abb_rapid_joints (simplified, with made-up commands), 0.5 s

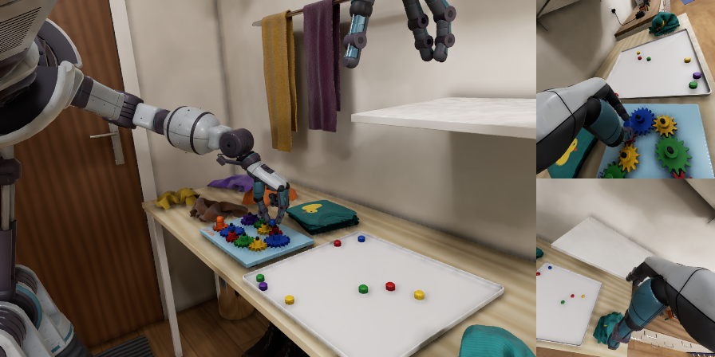R joints 127 77 -93 124 80 -80 48, 566 -352 525, 0 0 -100, 100 0 0, 119, tips 21 -14 152, 30 130 154, 6 130 155. L joints 66 63 -79 113 68 -39 5, 574 200 89, -4 -6 -100, -69 73 -1, 6, tips 21 -38 153, 24 -75 155, 9 -55 84. Torso joints 549. Camera 165 -845 518, 35 90 -26, 92 -38 -8
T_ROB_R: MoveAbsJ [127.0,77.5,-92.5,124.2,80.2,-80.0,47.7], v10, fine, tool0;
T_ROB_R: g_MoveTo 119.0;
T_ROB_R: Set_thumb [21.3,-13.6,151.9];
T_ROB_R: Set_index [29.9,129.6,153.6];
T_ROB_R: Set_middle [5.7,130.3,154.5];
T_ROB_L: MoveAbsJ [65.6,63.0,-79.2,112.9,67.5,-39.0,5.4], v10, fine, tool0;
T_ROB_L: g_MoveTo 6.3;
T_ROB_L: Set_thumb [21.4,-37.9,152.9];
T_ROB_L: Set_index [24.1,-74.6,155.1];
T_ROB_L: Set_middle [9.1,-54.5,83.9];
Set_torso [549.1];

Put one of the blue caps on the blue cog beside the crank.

T_ROB_R: MoveAbsJ [127.0,77.4,-92.5,124.1,80.2,-80.1,47.6], v10, fine, tool0;
T_ROB_R: Set_thumb [21.2,-13.5,151.9];
T_ROB_R: Set_index [30.0,129.5,153.6];
T_ROB_L: MoveAbsJ [62.6,77.9,-81.2,119.9,76.5,-32.1,-6.6], v300, fine, tool0;
T_ROB_L: g_MoveTo 0.0;
T_ROB_L: Set_thumb [21.6,-42.1,152.0];
T_ROB_L: Set_index [24.2,-70.4,154.1];
T_ROB_L: Set_middle [9.0,-54.4,84.6];
